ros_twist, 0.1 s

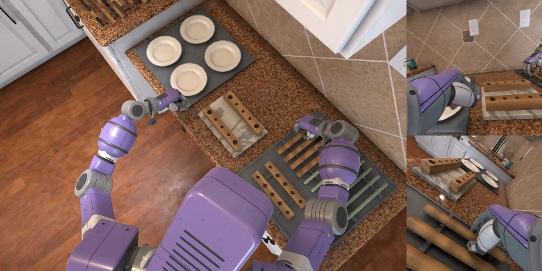R 640 -310 33, -2 -3 -100, 64 76 -4, 18, tips 15 30 124, 23 63 126, 6 64 125, -10 40 66. L 629 164 112, 7 -57 -82, -88 35 -32, 0, tips 35 -66 102, 21 -42 64, 5 -40 64, -10 -38 59. Base. Camera 192 -50 1118, 31 12 -94, 22 -98 -5

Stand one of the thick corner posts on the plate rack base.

right_twist: {linear: {x: 0.000, y: 0.000, z: 0.000}, angular: {x: 0.00, y: 0.00, z: 0.00}}
right_gripper: {position: 0.013}
right_thumb: {thumb_x: 0.010, thumb_y: -0.031, thumb_z: 0.001}
right_index: {index_x: 0.000, index_y: -0.010, index_z: 0.000}
right_middle: {middle_x: 0.000, middle_y: -0.011, middle_z: 0.000}
right_ring: {ring_x: 0.000, ring_y: 0.000, ring_z: 0.000}
left_twist: {linear: {x: 0.000, y: 0.000, z: 0.000}, angular: {x: 0.00, y: 0.00, z: 0.00}}
left_gripper: {position: 0.000}
left_thumb: {thumb_x: 0.000, thumb_y: 0.000, thumb_z: 0.000}
left_index: {index_x: 0.000, index_y: 0.000, index_z: 0.000}
left_middle: {middle_x: 0.000, middle_y: 0.000, middle_z: 0.000}
left_ring: {ring_x: 0.000, ring_y: 0.000, ring_z: 0.000}
cmd_vel: {linear: {x: 0.000, y: 0.000}, angular: {z: 0.00}}
